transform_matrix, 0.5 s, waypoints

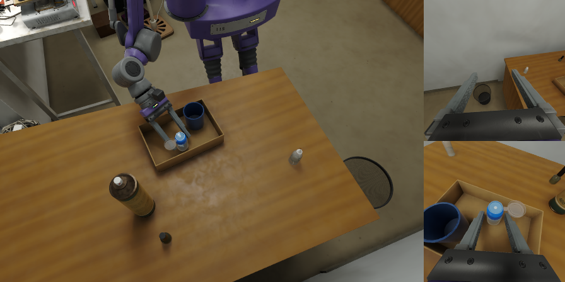R 445 -371 35, 67 32 -67, 43 -90 0, 46. L 349 257 401, 87 -14 -47, -12 -99 6, 80. Camera 820 -400 733, -43 15 -89, 35 94 -1
right matrix: 0.606 0.427 0.672 0.445 0.285 -0.904 0.317 -0.371 0.743 -0.001 -0.670 0.035; gripper: 0.046
left matrix: 0.472 -0.124 0.873 0.349 -0.008 -0.991 -0.136 0.257 0.882 0.058 -0.468 0.401; gripper: 0.080

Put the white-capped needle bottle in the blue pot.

right matrix: 0.622 0.426 0.657 0.405 0.294 -0.904 0.309 -0.371 0.726 0.001 -0.688 0.096
left matrix: 0.471 -0.124 0.873 0.349 -0.008 -0.991 -0.136 0.257 0.882 0.058 -0.468 0.401
